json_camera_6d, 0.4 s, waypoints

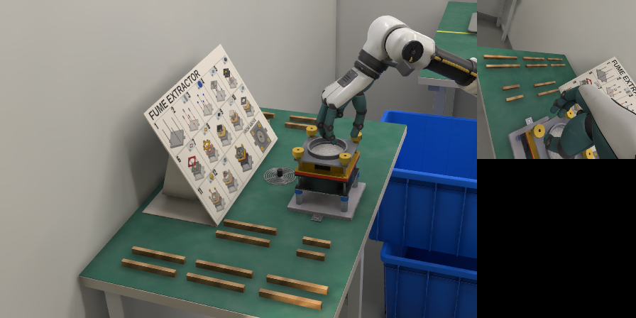R 220 -52 1429, 5 86 51, -95 20 -23, 36, tips 15 22 124, 24 72 125, 6 73 125, -10 40 66, -21 39 60. Base. Camera 893, -6 -86 -50
{"arm": {"position": [0.220, -0.052, 1.429], "rotation": [0.300, 0.470, -0.830, -0.952, 0.196, -0.233], "gripper": 0.036, "thumb": [0.015, 0.022, 0.124], "index": [0.024, 0.072, 0.125], "middle": [0.006, 0.073, 0.125], "ring": [-0.010, 0.040, 0.066], "little": [-0.021, 0.039, 0.060]}, "base": [0.000, 0.000, 0.000]}

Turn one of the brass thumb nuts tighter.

{"arm": {"position": [0.221, -0.041, 1.436], "rotation": [0.421, 0.437, -0.794, -0.905, 0.257, -0.339], "gripper": 0.036, "thumb": [0.015, 0.022, 0.124], "index": [0.024, 0.072, 0.125], "middle": [0.006, 0.073, 0.125], "ring": [-0.010, 0.040, 0.066], "little": [-0.022, 0.039, 0.060]}, "base": [0.000, 0.000, 0.000]}
